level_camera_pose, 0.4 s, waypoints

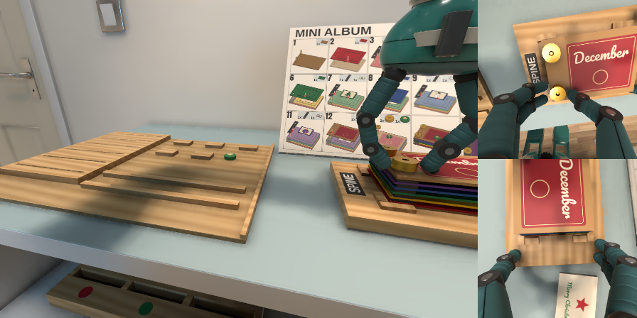R 354 123 222, -35 93 13, 26 -3 96, 114, tips 0 -66 146, 12 65 147, -12 65 147. L 191 85 234, 2 100 0, 90 -1 -45, 29, tips 0 24 146, 12 -22 146, -12 -22 146. Base. Head 30 21. Camera 1019, 0 36 93, 100 0 0
R588531306465593513526497596114t500500500i500500500m500500500 L548521308502600500590499455029t500500500i500500500m500500500 B500500500 E500500

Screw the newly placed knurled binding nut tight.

R589532305465593513526496596111t500502501i500501500 L548521308502600500589499455017t500497499i500506500m500508500
